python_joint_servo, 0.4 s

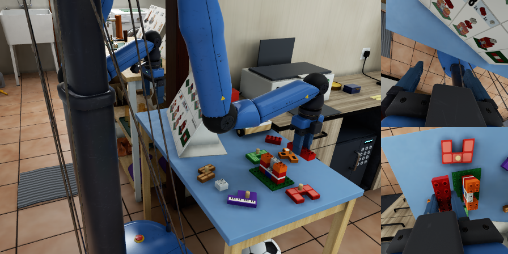R joints 17 7 100 0 -107 83, 459 -329 116, 1 0 -100, -99 16 -1, 30. L joints 2 -33 145 0 -112 -2, 223 222 173, 0 0 -100, 0 -100 0, 94. Torso joints 713. Base. Camera -384 -787 631, 56 70 -45, 79 -61 3
right.servo_j([0.290, 0.119, 1.752, -0.001, -1.865, 1.443])
right.gripper.move(0.030)
left.servo_j([0.041, -0.571, 2.528, -0.001, -1.958, -0.042])
left.gripper.move(0.094)
torso.move(0.713)
base.move(0.000, 0.000, 0.000)

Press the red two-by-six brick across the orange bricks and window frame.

right.servo_j([0.224, -0.059, 1.937, 0.000, -1.875, 1.524])
right.gripper.move(0.000)
